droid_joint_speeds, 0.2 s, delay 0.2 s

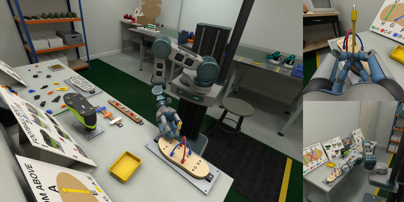R joints -40 105 63 128 -68 20 26, 522 113 64, 61 74 -28, 42 -61 -67, 10, tips 0 -15 157, 13 0 156, 0 14 156, -15 0 157. Torso joints 583. Base. Camera 1034 288 609, -70 -43 -57, -56 82 7

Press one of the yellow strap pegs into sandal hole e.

[0.00, 0.00, -0.09, 0.05, -0.01, 0.01, 0.04, 1.00, 0.000, -0.009, 0.005, 0.020, 0.000, 0.015, 0.000, 0.018, 0.010, -0.019, 0.000, 0.014, 0.000, 0.000, 0.000, 0.00]
